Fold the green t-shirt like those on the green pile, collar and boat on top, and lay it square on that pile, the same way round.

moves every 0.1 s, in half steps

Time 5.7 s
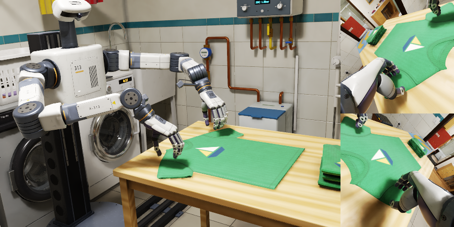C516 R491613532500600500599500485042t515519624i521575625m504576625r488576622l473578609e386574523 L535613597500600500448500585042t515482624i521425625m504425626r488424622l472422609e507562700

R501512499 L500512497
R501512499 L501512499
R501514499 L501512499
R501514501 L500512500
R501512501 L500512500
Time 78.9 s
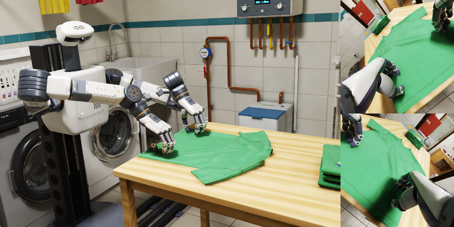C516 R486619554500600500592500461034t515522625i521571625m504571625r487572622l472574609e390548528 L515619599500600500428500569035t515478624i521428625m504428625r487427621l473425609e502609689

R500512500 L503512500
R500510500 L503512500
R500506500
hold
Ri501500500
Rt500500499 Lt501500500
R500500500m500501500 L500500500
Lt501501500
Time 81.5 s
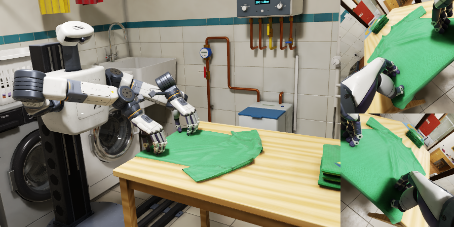C516 R478620559500600499592500460034t515522624i521571625m504571625r487572622l472574609e387548527 L507620604501600500428501569035t515478624i521427625m504428625r487427621l473425609e501612694

Rm499500501
L499504501
Ri499500500
Lt500503500
hold
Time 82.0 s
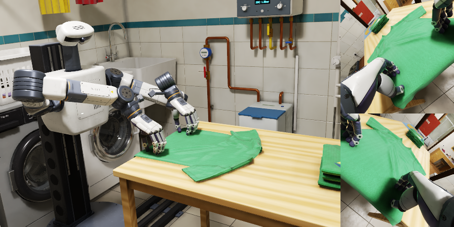C516 R478620560500600499592500460034t515522624i521571625m503571626r487572622l472574609e387548527 L507620605500600500428500569035t515478625i521428625m504428625r487427621l473425609e501612694

Lt500503500i499501501m501500501
Rm501500500
R500502500 L500502500t500499500i500501500r500505500l500505500
R500492500 L500492500t500493499i500503499m500502499r500506500l500506500
R500476500 L500478500t501490499i500504499m499503499
R500456500t500500501i501500500 L500456497t500494499m499502499r500503500l500503500
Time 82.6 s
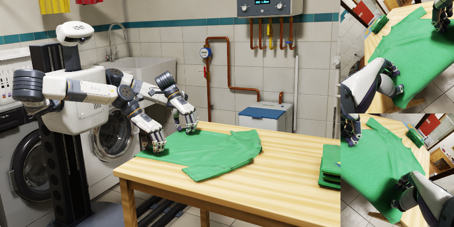C516 R477619560500600499592500460035t515521624i520571625m504571626r487572622l472574609e386547527 L507619605500600500428500569031t515475624i521430625m505429625r487432621l472430609e502611693

R499440501501500499500t500501500 L501440499t500505500i500498500m500499500r500496500l500496500
R497432500500498497500e478472506 L504426499500502500500l500495500
R499444501499496496500e480476505 L507438499500504500500t500505501e512458486
R499470501 L504466499
hold
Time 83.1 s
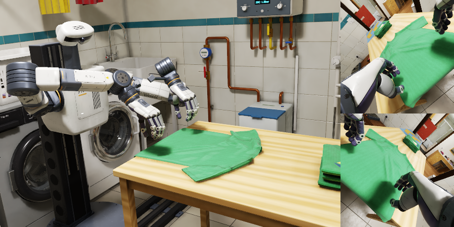C516 R477605560502600499592498461034t515522625i521571625m504571626r487572622l472574609e382542528 L508604604500600500429500570034t515477624i521429625m504429625r487429621l472426609e504602689

hold
L500500500
hold
hold
R500500500
hold
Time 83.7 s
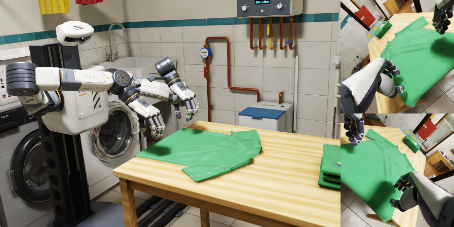C516 R477605560502600499592498461034t515522624i521571625m504571626r487572622l472574609e382542528 L508604604500600500429500570034t515477624i521429625m504429625r487429621l472426609e504602689

R500494500 L500496500
R500482500e500482500 L500482500e500482500
R500464500e500464500 L500464500e500464500
R500450500e500452500 L500450500e500452500
R499446501e499452501 L500446500e501450499
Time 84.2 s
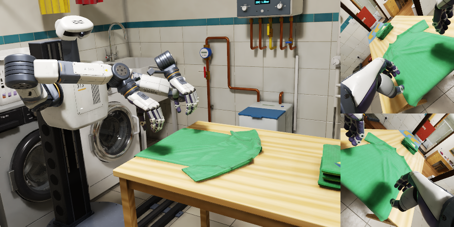C516 R477597560502600499592498461034t515522624i521571625m504571626r487572622l472574609e382536528 L508597604500600500429500570034t515477624i521429625m504429625r487429621l472426609e504596689

R500450500e499456501 L500450500e500454497
R500458500e500458500 L500458500e500458500
R500474500e503464497 L500474500e498468504
hold
hold
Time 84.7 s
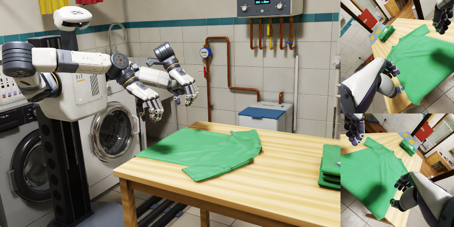C516 R477590560502600499592498461034t515522624i521571625m504571626r487572622l472574609e382527528 L508589604500600500429500570034t515477624i521429625m504429625r487429621l472426609e504587689

hold
hold
hold
hold
B500507500
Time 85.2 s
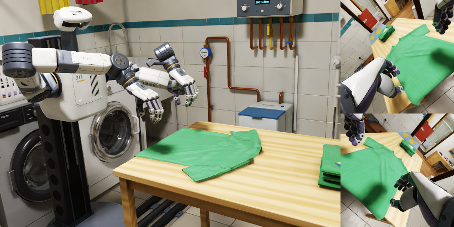C516 R477590560502600499592498461034t515522624i521571625m504571626r487572622l472574609e382527528 L508589604500600500429500570034t515477624i521429625m504429625r487429621l472426609e504587689

B500520500
B501536500
B501549500
B500558501
B500561501
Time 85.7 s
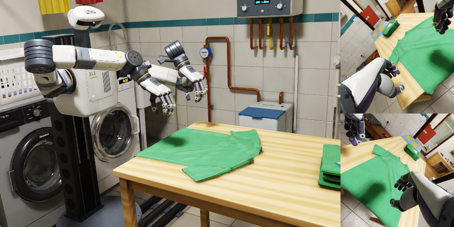C516 R490590578502600499592498462034t515522624i521571625m504571626r487572622l472574609e392527543 L520590623500600500429500570034t515477624i521429625m504429625r487429621l472426609e515587705

B501560500
B501553500
B500541500
B500527500
B500511499
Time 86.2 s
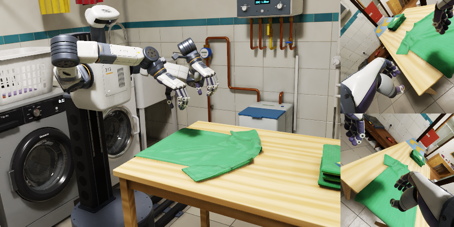C516 R502590597502600499592498462034t515522624i521571625m504571626r487572622l472574609e407527564 L533589642500600500429500570034t515477624i521429625m504429625r487429621l472426609e528587726

B500501492
B500498479
B500499463
B500500449
B500501438
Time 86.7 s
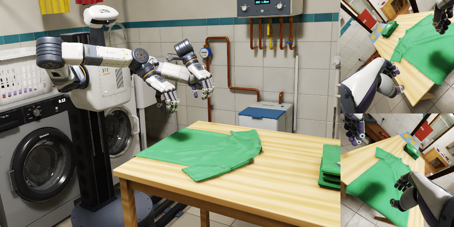C516 R490590586502600499587498451034t515522624i521571625m504571626r487572622l472574609e394527564 L525590626500600500437500578034t515477624i521429625m504429625r487429621l472426609e531587714

B500501429
B500500425
B500500424
B500500428
B500500433
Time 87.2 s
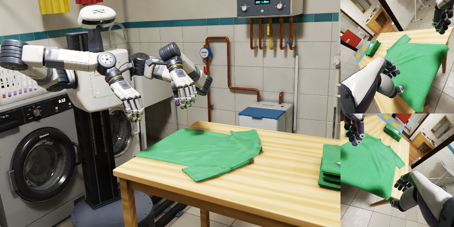C516 R458590566502600499571498430034t515522624i521571625m504571626r487572622l472574609e361527571 L503589596500600500460500592034t515477624i521429625m504429625r487429621l472426609e531587679

B500500444
B500500457
B500500471
B500500486
hold
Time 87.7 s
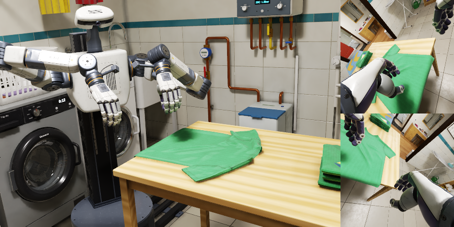C516 R442590560502600498563498422034t515522624i521571625m504571626r487572622l472574609e344527578 L491589585500600500471500596034t515477624i521429625m504429625r487429621l472426609e528587661

hold
hold
hold
hold
R504500507497498497500 L511498503
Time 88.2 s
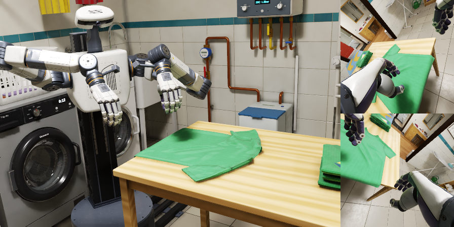C516 R443590561501600498563498422034t515522624i521571625m504571626r487572622l472574609e344527578 L491589585500600500471500596034t515477624i521429625m504429625r487429621l472426609e528587662

R508500515495496494500 L524496508500502500500
R514500525489494488500 L540494515500504500500
R520500531487494485500 L552492518500504500500
R524504541482490481500 L566490521500504500500
R529504547480488478500 L574490525500506500500
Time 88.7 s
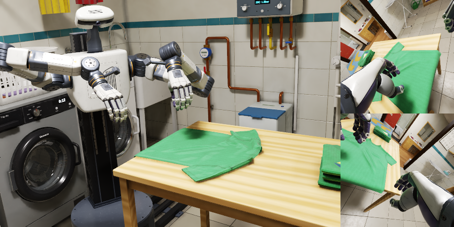C516 R448590568514598487567481428034t515522624i521571625m504571626r487572622l472574609e344528577 L503588589500600500474500596034t515477624i521429625m504429625r487429621l472426609e532587669

R532506552478488476500e512514489 L578492523500506500500
R532506555478488476500e520518487 L578494523500506500500
R532508555478488476500e529524484 L577496522500506500500
R532508555479486474500e533532483 L576496520500508500500
R532508555479486474500 L573496517500506500500
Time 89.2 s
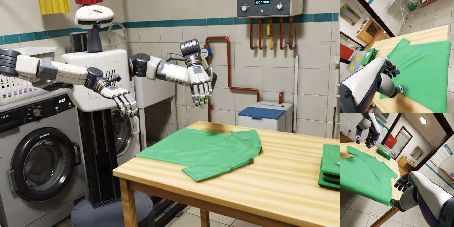C516 R456591579534590473567457440034t515522624i521571625m504571626r487572622l472574609e350534574 L521586594500600500479500598034t515477624i521429625m504429625r487429621l472426609e538586681

R532510555477486475500 L570498514500506500500
R533510557477488475500 L567500512500506500500
R534512558477488475500e564546484 L566500510500506500500
R536512557480488475500e570546490 L565500509500506500500
R536516560480488475500e575550493 L564502504499508499500
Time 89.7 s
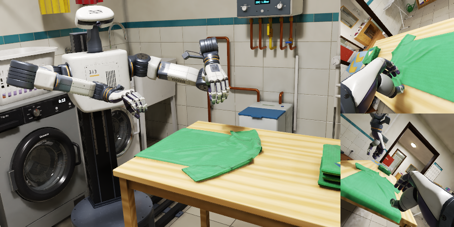C516 R466594594557572462560431459034t515522624i521571625m504571626r487572622l472574609e364545570 L539586597500600500485500599034t515477624i521429625m504429625r487429621l472426609e540585688

R535522562483490475500e582562498 L564508501499510499500
R535530565484490474500e588566504 L564516501500510500500
R535536565486492475500e589572511 L561524501500508500500
R534542567487492477500e578588518 L558530501500508500500e501500504
R531544564487492477500e560610521 L552536498500508500500
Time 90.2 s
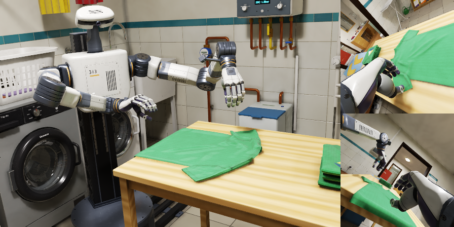C516 R475601611574553458546415473034t515522624i521571625m504571626r487572622l472574609e386563571 L555591598500600500493500600034t515477624i521429625m504429625r487429621l472426609e540584690

R528548564487492477500e539630524 L551538497500508500500
R527550559488492478500e527628532 L544540495499508499500
R527550559490492480500e518620538 L543540493499508499500
R525544553489494483500e510602537 L536538495500506500500
R519538545492494485500e503586536 L530532494500504500500
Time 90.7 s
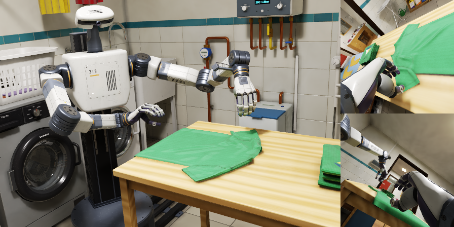C516 R482612625584535458532406484034t515522624i521571625m504571626r487572622l472574609e393593579 L565601596499600500499500600034t515477624i521429625m504429625r487429621l472426609e540586689

R513526532495496488500e499560525 L520522495500504500500
R506516519496498493500e496538517 L511514498
R502506509e497518508
L501502499
hold
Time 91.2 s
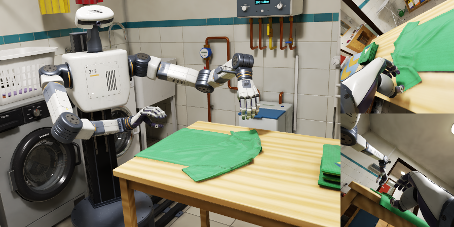C516 R483615629586531459528405487034t515522624i521571625m504571626r487572622l472574609e392602584 L568603596499600500501500600034t515477624i521429625m504429625r487429621l472426609e539587688

R501500499
hold
R503502500t500492500i500508500m500508500r500508500l500508500
R504506499e493512504 L501504501
R507510499e490520507 L503506500
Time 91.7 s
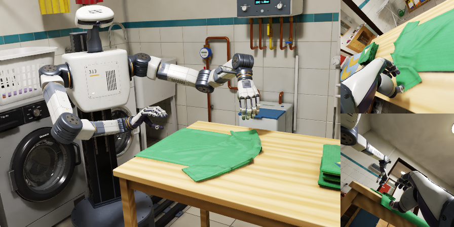C516 R484616629586531459528405487048t515515625i521578625m504578626r487579622l472581609e392603584 L568604596500600500501500600034t515477624i521429625m504429625r487429621l472426609e539587688

R507512499500500497500e491518505 L503508497
R507510499e497514506 L503506497
R507510499e497512506 L503506497
R507510499499500499500e494512505 L503506500499498499500
R507508499e494512505 L501506499
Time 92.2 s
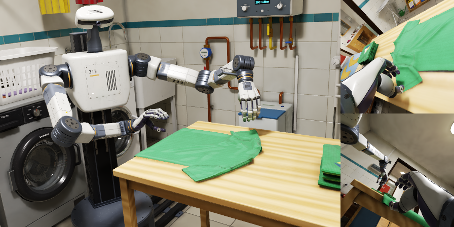C516 R486618628586529459526404487050t515514624i521579625m504579626r487580622l472581609e391606586 L568605595500600500501500600034t515477624i521429625m504429625r487429621l472426609e539587687

R507510499e493516507 L501508499
R509510498499500499500e493516507 L503508497
R509508498e494514508 L503508497
R509508498e495514507 L501506499
R509508498e497512506 L501508499500498500500
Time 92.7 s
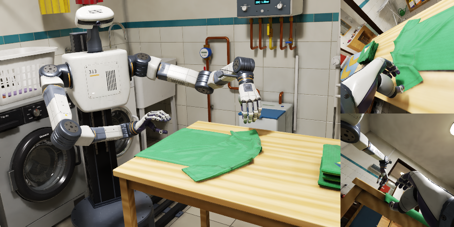C516 R488620628586528458525404488050t515514624i521579625m504579626r487580622l472581609e389610588 L569607595500600499500501600034t515477624i521429625m504429625r487429621l472426609e539588688

R509508498500500497500 L501508499
R509508498 L503508497
R509508498 L503508500
R510508496499498499500 L503508500
R510508496 L503508500501498499500
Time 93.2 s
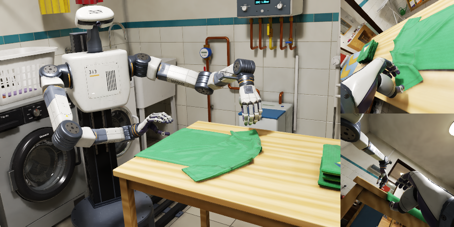C516 R491622627587526459524404489050t515514624i521579625m504579626r487580622l472581609e390612589 L570609594500600499499501600034t515477624i521429625m504429625r487429621l472426609e539589688

R510508496499500499500 L503508497
R510506496 L503508497
R510504496499500499500 L501508499
R510504496 L501508499
R510504496500500497500 L501508499
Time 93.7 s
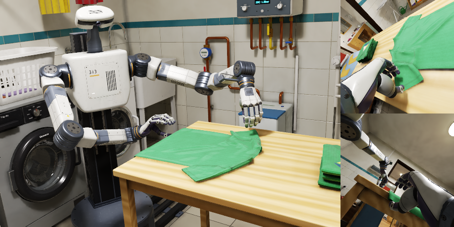C516 R493624626587525459523403489050t515514624i521579625m504579626r487580622l472581609e391612590 L570611594501600500498500600034t515477624i521429625m504429625r487429621l472426609e538589687

R512504495 L501508499
R510504496 L501510499500498500500
R510504493 L501510499
R510504493 L501510499
R510504493 L501508499
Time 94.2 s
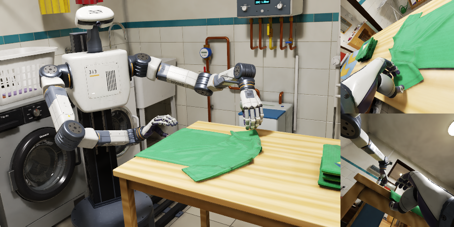C516 R496625625588524459522403489050t515514624i521579625m504579626r487580622l472581609e392612590 L570613594501600500497500600034t515477624i521429625m504429625r487429621l472426609e538590687

R512502495 L501508499
R512502495 L501508499
R512502495e508492500 L501510499
R510502493 L501508499
R510500493 L501508499
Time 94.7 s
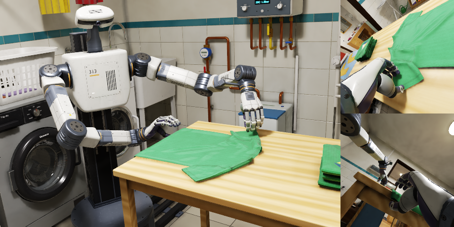C516 R499625623588524458522403489050t515514624i521579625m504579626r487580622l472581609e394611591 L571616593501600500497500600034t515477624i521429625m504429625r487429621l472426609e538591687

R509502495 L501506499
R510500493 L500506500
R510500493 L500506500
R510500493 L501506501
R510500493
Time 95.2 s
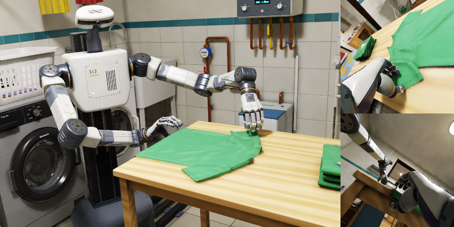C516 R501625622588524458522403489050t515514624i521579625m504579626r487580622l472581609e395611591 L571617593501600500497500600034t515477624i521429625m504429625r487429621l472426609e538591687

R510500493 L500504500
R509500495
R507500496
hold
hold
